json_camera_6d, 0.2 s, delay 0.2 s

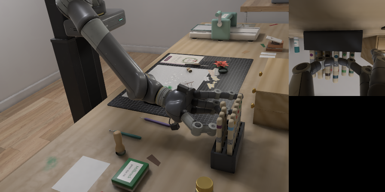R 218 76 740, 83 38 -41, 56 -47 68, 9, tips 0 -20 158, 30 107 170, 0 13 161, -30 107 170. Camera 522, -11 -88 -47
{"arm": {"position": [0.218, 0.076, 0.740], "rotation": [-0.067, 0.794, 0.604, 0.557, -0.473, 0.683], "gripper": 0.009, "thumb": [0.000, -0.020, 0.158], "index": [0.030, 0.107, 0.170], "middle": [0.000, 0.013, 0.161], "ring": [-0.030, 0.107, 0.170]}}

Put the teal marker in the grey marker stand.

{"arm": {"position": [0.218, 0.076, 0.740], "rotation": [-0.068, 0.794, 0.604, 0.557, -0.472, 0.683], "gripper": 0.009, "thumb": [0.000, -0.021, 0.158], "index": [0.030, 0.107, 0.170], "middle": [0.000, 0.014, 0.161], "ring": [-0.030, 0.107, 0.170]}}
